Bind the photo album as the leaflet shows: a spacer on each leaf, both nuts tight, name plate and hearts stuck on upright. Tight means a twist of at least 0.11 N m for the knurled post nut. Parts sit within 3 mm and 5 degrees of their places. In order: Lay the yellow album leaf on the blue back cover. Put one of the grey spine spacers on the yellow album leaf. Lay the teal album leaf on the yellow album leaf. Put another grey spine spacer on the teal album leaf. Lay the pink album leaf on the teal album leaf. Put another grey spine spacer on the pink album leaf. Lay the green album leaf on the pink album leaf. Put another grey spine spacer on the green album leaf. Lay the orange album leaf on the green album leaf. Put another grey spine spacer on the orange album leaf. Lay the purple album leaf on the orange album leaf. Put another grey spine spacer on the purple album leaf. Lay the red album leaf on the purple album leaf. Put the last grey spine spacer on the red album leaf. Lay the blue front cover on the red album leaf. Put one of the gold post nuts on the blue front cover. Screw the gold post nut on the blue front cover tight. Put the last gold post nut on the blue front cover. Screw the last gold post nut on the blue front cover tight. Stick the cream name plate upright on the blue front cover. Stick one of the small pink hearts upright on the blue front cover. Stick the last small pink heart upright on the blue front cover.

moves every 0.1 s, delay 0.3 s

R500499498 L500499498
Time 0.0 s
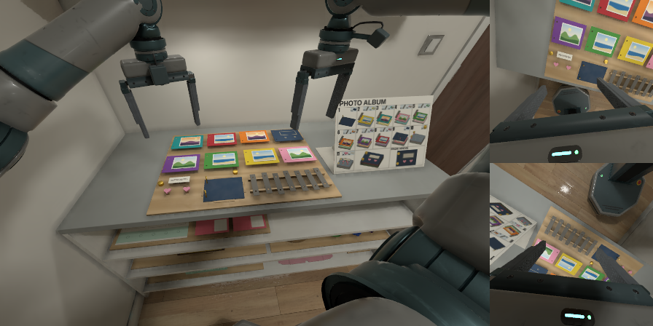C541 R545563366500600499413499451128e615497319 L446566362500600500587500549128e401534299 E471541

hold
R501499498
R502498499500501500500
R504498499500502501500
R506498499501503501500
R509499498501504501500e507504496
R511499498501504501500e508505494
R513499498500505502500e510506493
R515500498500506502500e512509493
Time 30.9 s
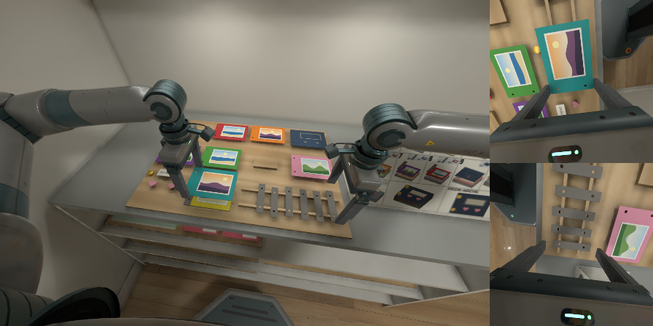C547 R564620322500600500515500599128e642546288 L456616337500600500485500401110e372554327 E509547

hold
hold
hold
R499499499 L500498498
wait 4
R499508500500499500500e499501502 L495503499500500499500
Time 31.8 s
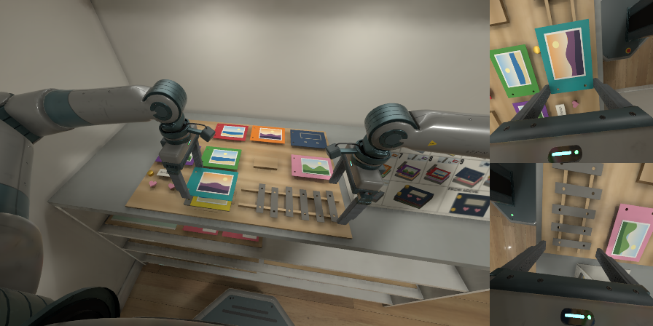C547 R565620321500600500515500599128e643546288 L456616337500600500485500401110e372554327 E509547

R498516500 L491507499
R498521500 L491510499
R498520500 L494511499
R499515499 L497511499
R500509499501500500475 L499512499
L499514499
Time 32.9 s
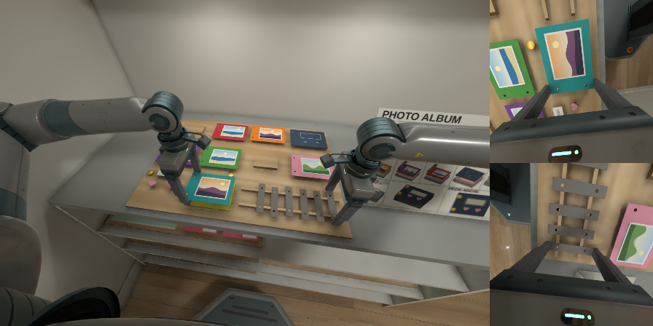C547 R565628322500600500515500599109e642550289 L453623337500600499485500401110e369558324 E509547

L500506500
hold
hold
hold
L500499499500500500519
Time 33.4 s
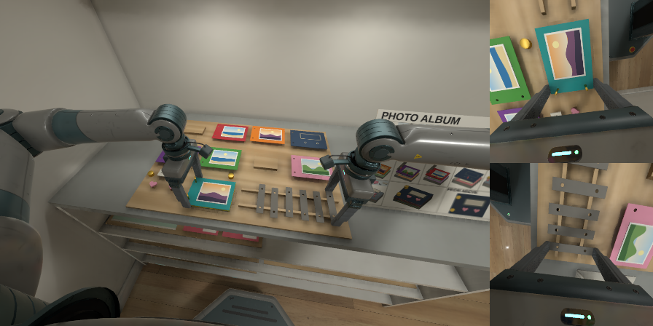C547 R565629322500600500515500599109e642550289 L453629337500600500485500401110e369562324 E509547

hold
hold
hold
R500499499 L500498499
R498490499 L500489499
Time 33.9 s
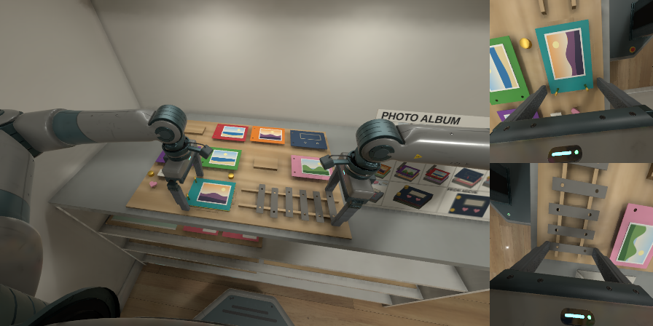C547 R565629322500600500515500599109e642550289 L453630337500600500485500401128e369562324 E509547

R494480500 L499478501
R476474503 L493468511
R456474505 L485464523
R436481508 L475472539
R424488510499500500500e438491559 L468484551
R418494511e430494559 L463494558
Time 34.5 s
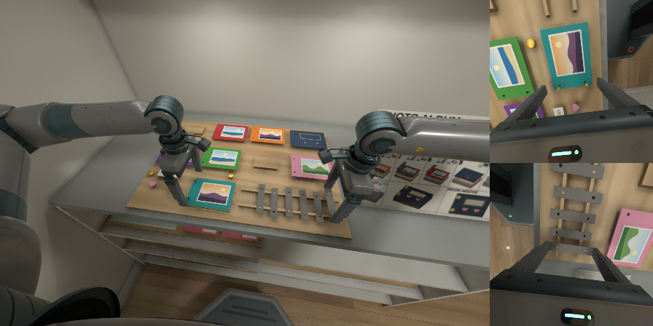C547 R562624322500600500515500599109e641548291 L452625338500600500485500401128e368559324 E509547

R416496510500500501500e426494554 L462497561
R416496510 L462498562
R416497509 L462499562
R417497510 L464503559e504499504
R417497510 L467507554
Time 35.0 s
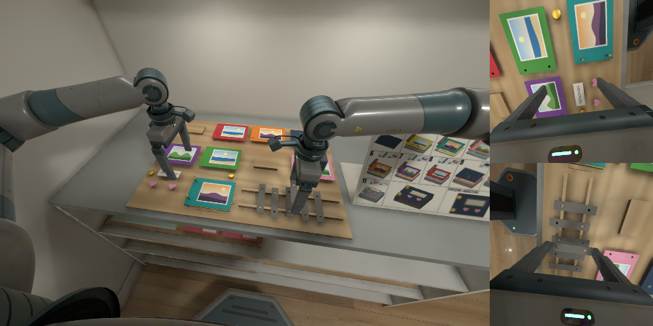C547 R534619326501600499515501599109e617543313 L441617357501600498485499401128e364555320 E509547

R417497510 L473508543502499501500
R416496510e419498519 L481507531
R416496510e418499514 L489505518
R417496510
R420496510
